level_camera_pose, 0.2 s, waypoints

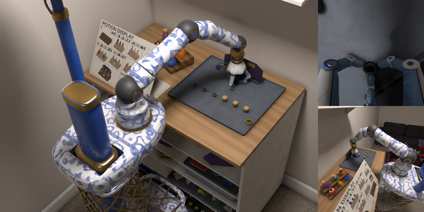R 287 1404 1523, 1 100 1, 50 -1 87, 35, tips 0 -26 132, 22 13 133, -23 13 133. Base. Camera 1409, -5 71 70, 100 7 0
R572851631501600501550499587035t500500500i500500500m500500500 B500500500

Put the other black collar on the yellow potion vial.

R572851630501600501551499586026t500505500i496498500m504499500
